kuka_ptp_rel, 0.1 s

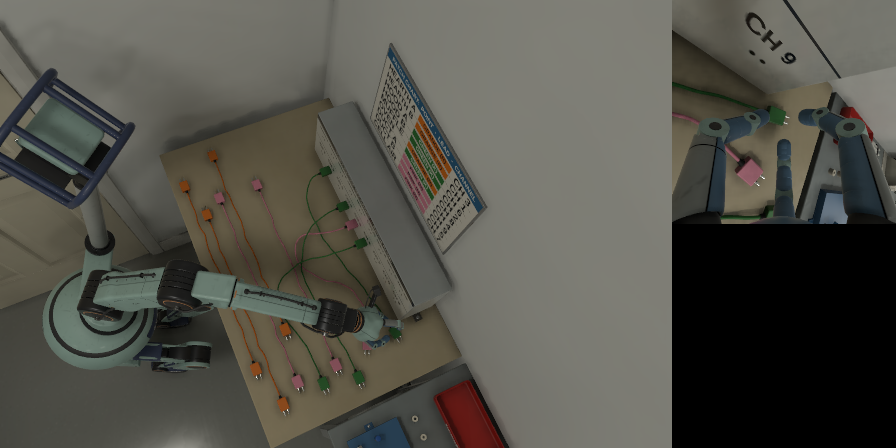R joints 12 26 62 17 36 41, 767 -117 59, 70 -1 -71, 34 -87 35, 39, tips 0 -28 146, 24 14 146, -24 14 147. Torso joints 5. Base. Camera 496 -347 1478, 9 35 -93, 100 -4 8

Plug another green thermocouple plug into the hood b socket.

PTP_REL {A1 -0.02, A2 0.07, A3 0.05, A4 0.01, A5 -0.12, A6 -0.02}
GRIP(38.9)
